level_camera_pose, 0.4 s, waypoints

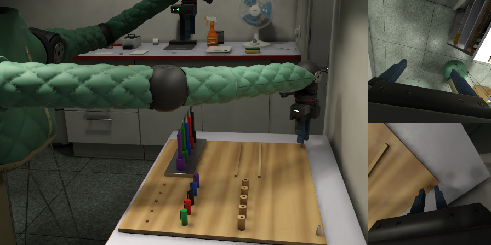R 365 510 1244, 0 100 0, 65 1 76, 23. L 18 235 1812, 0 100 0, -18 0 -98, 110. Base. Camera 555, -1 34 94, 100 4 0
R591628561500600500565501576023 L504559703500600500482500402110 B500500500

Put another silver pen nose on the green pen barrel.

R591632561 L505559703
